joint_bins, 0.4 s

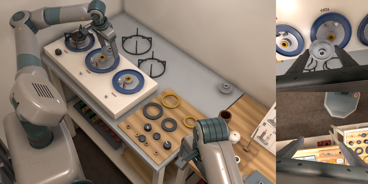R joints 125 54 -92 123 -58 100 -108, 431 -261 275, 0 0 -100, 0 100 0, 128. L joints 128 86 -113 117 -88 94 -133, 470 531 144, 17 4 -98, -28 96 0, 89. Torso joints 646. Base. Camera 108 -522 1135, 28 58 -77, 90 -44 0

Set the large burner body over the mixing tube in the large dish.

128 128 128 128 128 128 128 255 120 144 129 131 119 125 116 158 128 128 128 128
